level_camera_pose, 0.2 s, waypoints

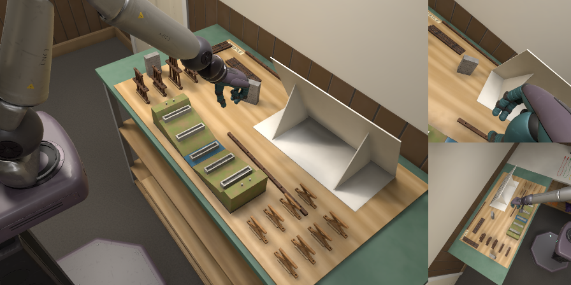R 41 660 753, 0 100 0, 83 1 56, 23, tips 15 27 125, 24 65 125, 6 65 125, -10 40 66, -22 39 59. Base. Camera 861, 0 74 67, 100 0 0
R510665438500600500583501556023t500500500i500500500m500500500r500500500l500500500 B500500500

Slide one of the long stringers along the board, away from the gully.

R523666432500600500583500556023
